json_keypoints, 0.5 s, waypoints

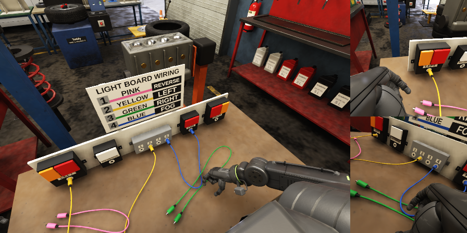R 280 -270 63, -14 37 -92, 96 28 -4, 26, tips 12 13 105, 12 66 105, 5 37 62, -8 34 55, -18 33 50. L 420 341 171, -10 -64 -76, -96 -14 24, 26, tips 12 -12 104, 13 -66 106, 5 -36 62, -8 -34 55, -18 -33 50. Base. Head -27 45. Camera 123 -37 693, 63 -32 -70, -46 -89 0
{"right": {"points": [297.1, -314.4, 172.6, 257.9, -276.0, 63.4, 301.7, -263.2, 61.8], "thumb": [12.1, 12.8, 104.5], "index": [12.5, 65.6, 105.1], "middle": [5.2, 36.5, 62.2], "ring": [-8.5, 33.8, 55.5], "little": [-18.0, 32.7, 50.2]}, "left": {"points": [431.8, 417.3, 262.8, 397.9, 337.6, 176.6, 442.3, 343.8, 165.7], "thumb": [12.4, -12.4, 104.2], "index": [12.6, -66.0, 105.7], "middle": [5.1, -36.4, 62.4], "ring": [-8.5, -33.9, 55.3], "little": [-17.6, -32.7, 49.6]}, "base": [0.0, 0.0, 0.000], "head": [-0.472, 0.779]}

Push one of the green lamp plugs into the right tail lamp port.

{"right": {"points": [305.6, -228.9, 166.2, 259.5, -178.8, 64.7, 301.7, -160.9, 64.8], "thumb": [12.1, 12.6, 104.5], "index": [12.4, 65.8, 105.1], "middle": [5.2, 36.6, 61.5], "little": [-18.1, 32.7, 50.2]}, "left": {"points": [431.9, 418.2, 262.3, 397.8, 338.4, 176.2, 442.5, 344.6, 165.2], "thumb": [12.5, -12.4, 104.2], "index": [12.5, -66.7, 105.2], "middle": [4.7, -36.9, 62.0], "ring": [-8.5, -33.8, 55.3], "little": [-17.3, -32.8, 49.7]}}
